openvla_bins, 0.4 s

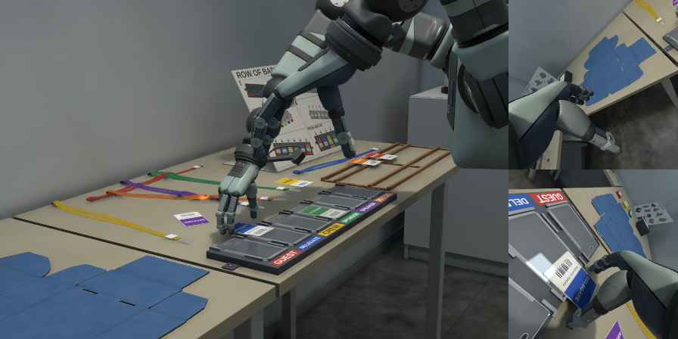R -28 103 1251, -1 96 26, -57 21 -79, 77, tips 8 -14 101, 17 72 105, 4 80 107, -8 36 47. L 58 -24 744, 2 97 24, 98 3 -20, 81, tips 13 10 103, 18 -89 104, 3 -90 105, -11 -90 102. Base. Camera 427, -2 -97 -24

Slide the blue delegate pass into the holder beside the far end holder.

128 123 128 128 128 128 255 127 122 125 128 131 129 128 144 124 128 128 128 128 128 128 128 128 128 255 128 128 128 128 128 128 128 128 128 128 128 128 128 128 128
